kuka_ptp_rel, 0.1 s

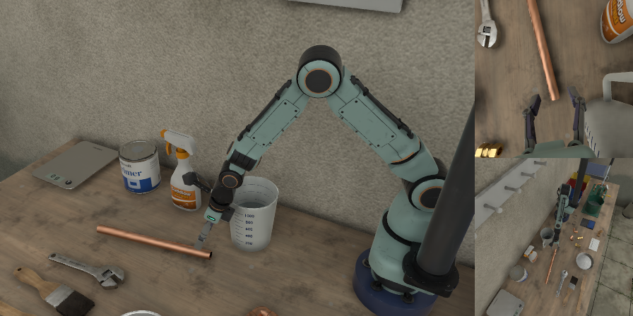R joints -21 41 -7 114 -2 5 7, 410 109 949, 34 6 -94, 18 -98 0, 49. Camera 42 656 1605, 38 -74 -56, -89 -46 0

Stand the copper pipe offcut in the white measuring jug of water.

PTP_REL {A1 -0.56, A2 2.08, A3 -0.86, A4 -0.99, A5 -0.69, A6 -1.05, A7 0.39}
